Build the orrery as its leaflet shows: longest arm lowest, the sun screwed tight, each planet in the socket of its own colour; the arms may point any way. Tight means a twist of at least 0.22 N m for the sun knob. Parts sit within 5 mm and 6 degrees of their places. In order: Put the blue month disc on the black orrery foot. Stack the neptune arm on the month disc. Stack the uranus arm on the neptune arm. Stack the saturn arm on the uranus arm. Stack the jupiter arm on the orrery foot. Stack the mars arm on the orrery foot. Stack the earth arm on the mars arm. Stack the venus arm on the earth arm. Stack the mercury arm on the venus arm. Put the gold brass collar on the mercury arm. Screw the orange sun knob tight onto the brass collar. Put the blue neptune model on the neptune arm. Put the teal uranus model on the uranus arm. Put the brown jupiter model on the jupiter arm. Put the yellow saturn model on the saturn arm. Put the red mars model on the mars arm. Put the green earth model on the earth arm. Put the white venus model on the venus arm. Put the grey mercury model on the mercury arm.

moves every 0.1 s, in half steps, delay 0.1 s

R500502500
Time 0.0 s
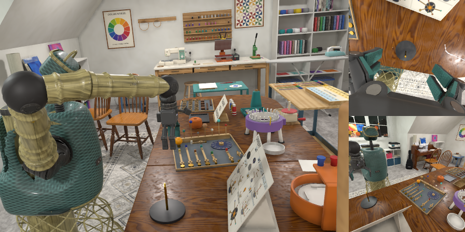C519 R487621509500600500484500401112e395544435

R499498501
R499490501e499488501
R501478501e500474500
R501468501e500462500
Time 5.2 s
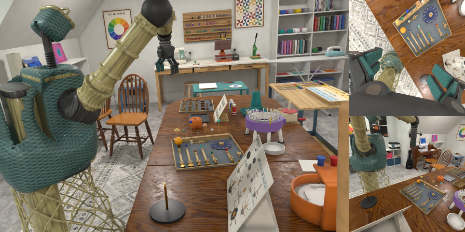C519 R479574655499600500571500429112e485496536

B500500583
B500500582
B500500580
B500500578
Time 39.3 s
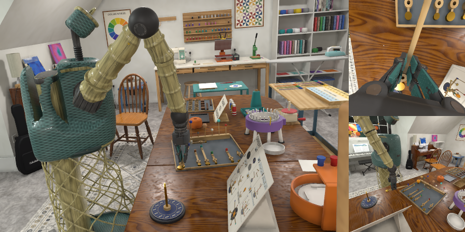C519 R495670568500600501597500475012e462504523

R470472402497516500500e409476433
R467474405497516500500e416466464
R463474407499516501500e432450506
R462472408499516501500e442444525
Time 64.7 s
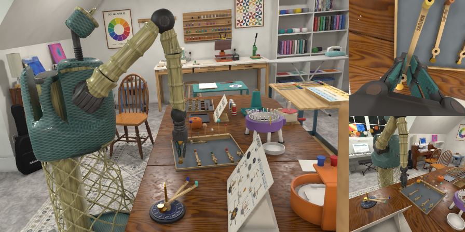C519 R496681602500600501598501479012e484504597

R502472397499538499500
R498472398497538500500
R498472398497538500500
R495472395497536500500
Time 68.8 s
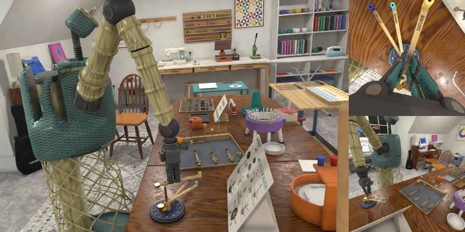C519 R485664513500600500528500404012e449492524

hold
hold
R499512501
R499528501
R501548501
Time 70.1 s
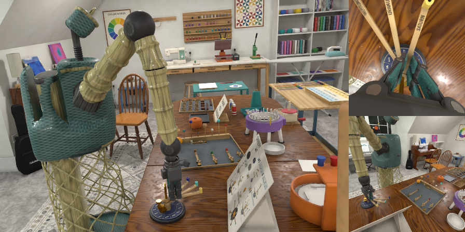C519 R485685513500600500528500404016e466509520

R499504501500500500500
hold
hold
hold
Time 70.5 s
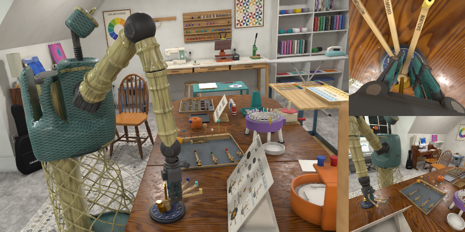C519 R485686513500600500528500404026e466510520

hold
R500488500
R500474503500500500513
R502468513500496500500
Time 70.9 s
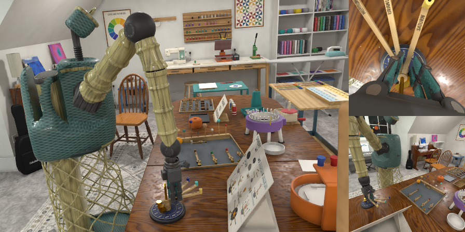C519 R485683513500600500528500404032e464507520

R507470525500490500500
R516482547500482500500
R523498567500476500500
R528506585499468501500
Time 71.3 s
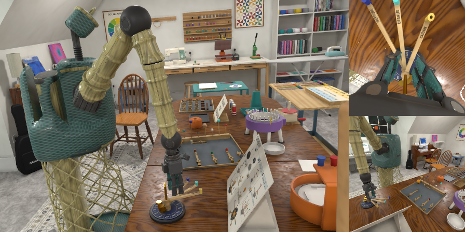C519 R487679520500600500537500407039e466503528

R530506598500464500500
R531506602500462500500
R531508602500462500500
R531508602501462499500
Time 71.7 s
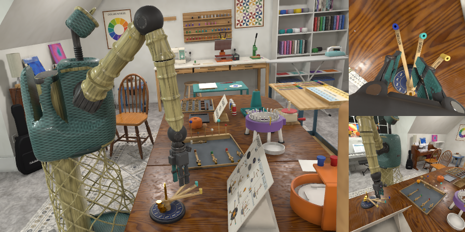C519 R494680541500600499561500420039e477504547

R533508600501462499500
R533506600501462499500
R533506600501462501500
R533508600501462501500
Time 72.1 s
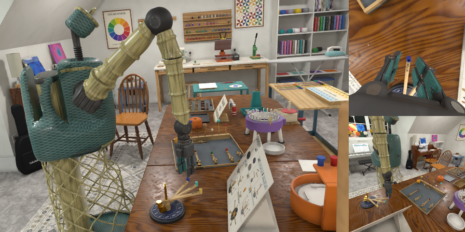C519 R501681563500600499581500441039e484505564

R533508600501462499500
R533506600501462499500
R531506602501462499500
R533508600501462499500
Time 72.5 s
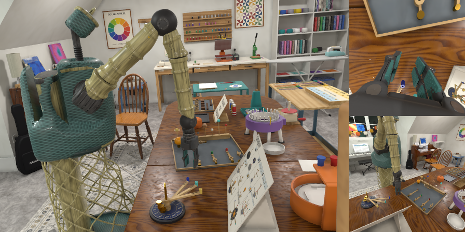C519 R508683585500600499594500467039e488507580

R534508599500462500500
R531508596501464501500
R528508591503466500500
R523510570501474499500
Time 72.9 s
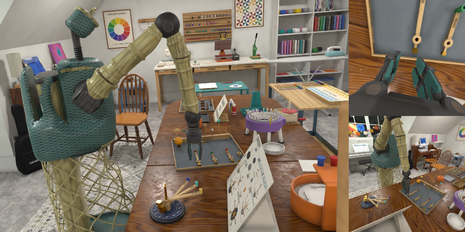C519 R515684606499600499600501494039e491511590

R515512549501482499500
R508514527501490499500
R503518511
R501514501500498500500
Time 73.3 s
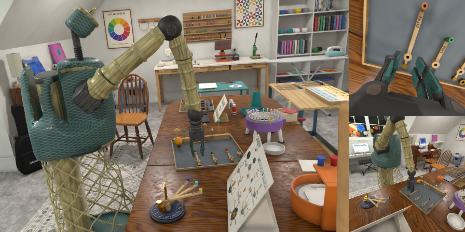C519 R518687616500600500600500506039e493514595

R500506500
hold
hold
hold
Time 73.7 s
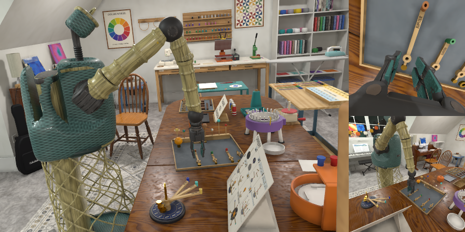C519 R518688616500600500600500507039e493515595

hold
R500514500
R500528500500502500500
R500538500
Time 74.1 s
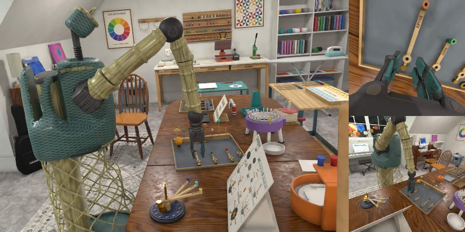C519 R518692616500600500600500506039e495517596

R500540500
R500532500
R500524500
R500514500
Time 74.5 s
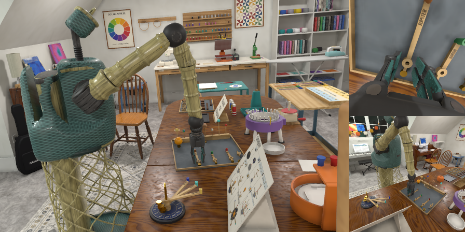C519 R518697616500600500600500506039e498522600

hold
hold
R499500501500500500462
hold
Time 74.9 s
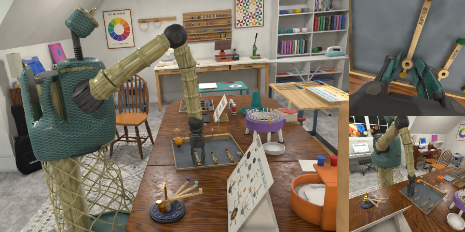C519 R518698616500600500600500506034e498523600

R500502500
hold
hold
hold
R500490500
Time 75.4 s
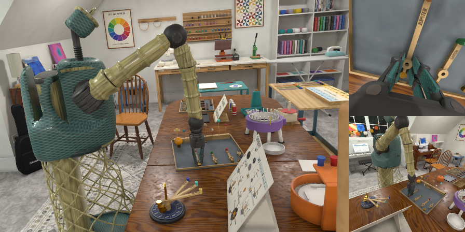C519 R518698616500600500600500506021e498523600

R499474499
R494454489500502500500
R488440475500506500500
R477446451501508501500
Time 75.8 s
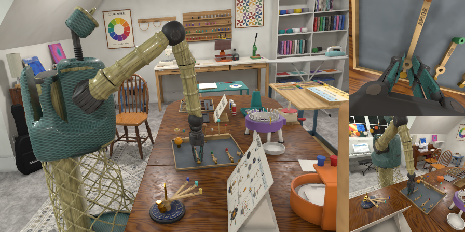C519 R517690614500600500600500505021e493515594

R469458431501512501500
R462468417500514500500
R458472410499514501500
R456472411499516501500
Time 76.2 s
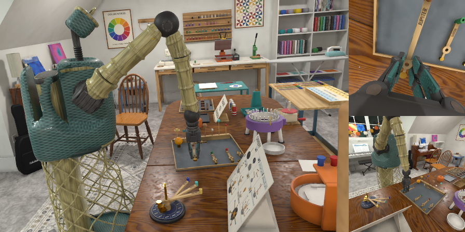C519 R510681598500600501600500496021e487505581

R456474409499516501500
R458474407499516501500
R459474408499516499500
R458474410499516499500
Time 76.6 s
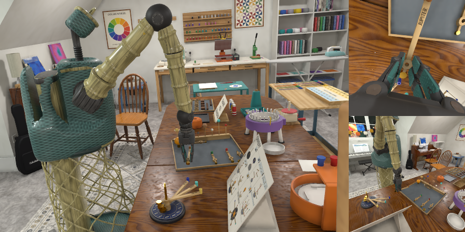C519 R501675578500600501599500484021e478498567

R456472409499516501500
R458472407499514501500
R458474407499514501500
R456474409499516501500
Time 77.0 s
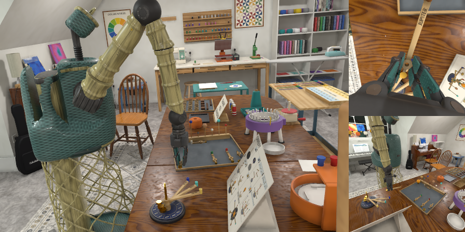C519 R491668555500600501596500471021e466493548

R456472409497516500500
R459472408497516500500
R459474408499516501500e410480423
R459474408499516501500e405484426
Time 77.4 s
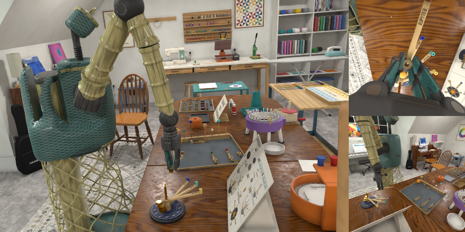C519 R483662538500600501592500461021e449488531

R462476414497514500500e410486439
R470482435497510500500e433490461
R480492454497508503500e467492486
R492506473e499496504
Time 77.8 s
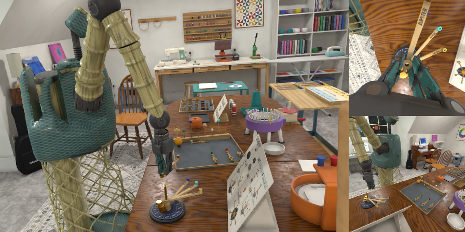C519 R475657522501600501588500453021e435487520

R498514487499502501500e515500511
R498512496e510500509
R500504500499500499500e499496504
R499500501e494496500
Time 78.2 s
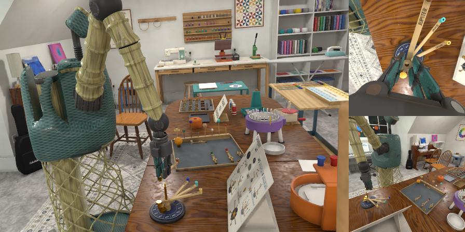C519 R474659519499600500587501452021e438488522

Re494496500
hold
hold
hold
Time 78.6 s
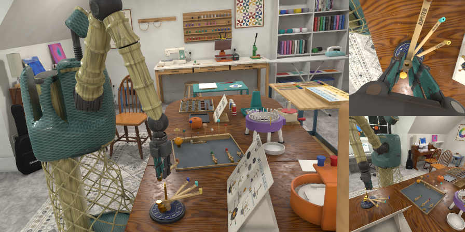C519 R474659519500600500588500452021e438487522

hold
hold
hold
hold
hold
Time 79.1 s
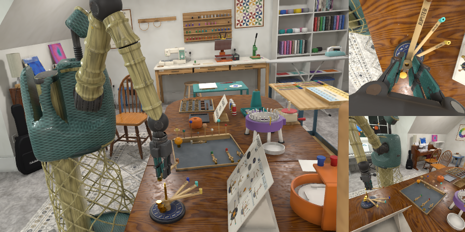C519 R474659519500600500588500452021e438487522

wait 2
R501502487
R503502473
R504504460e479506475
R504506457e488506484
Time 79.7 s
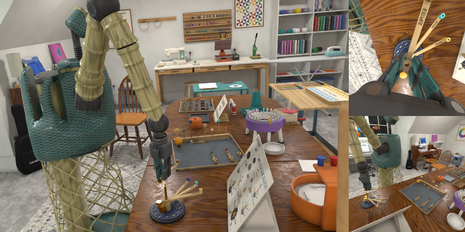C519 R475660514500600500587500452021e435489518

R503512473e500508492
R501518490e513508498
R500518500e517506502
R500516503e511504502
